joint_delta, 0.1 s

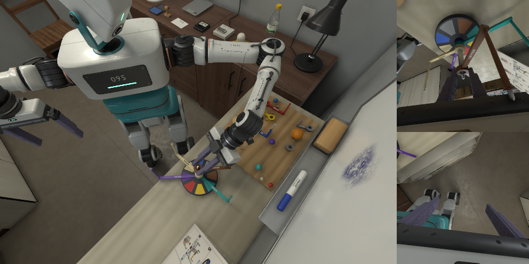R joints 127 61 -88 128 -53 105 -107, 283 -234 275, 0 0 -100, 0 -100 0, 128. L joints 93 75 -95 112 121 -58 -50, 442 206 144, 16 -65 -74, 97 23 0, 30. Torso joints 367. Base. Camera 636 200 785, -47 5 -88, 19 98 -5

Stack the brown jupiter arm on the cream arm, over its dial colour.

L453496487496484545470470 B500500500
